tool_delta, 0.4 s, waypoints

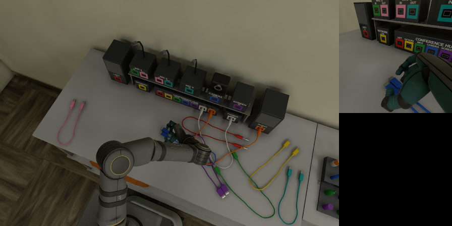R -30 957 352, -70 71 9, 12 0 99, 20, tips 13 17 91, 14 61 92, 6 37 62. Base. Camera 1000, -1 91 42, 100 1 0

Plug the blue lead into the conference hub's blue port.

R493511508483500517494t501504500i500496499m499500500 B500500500
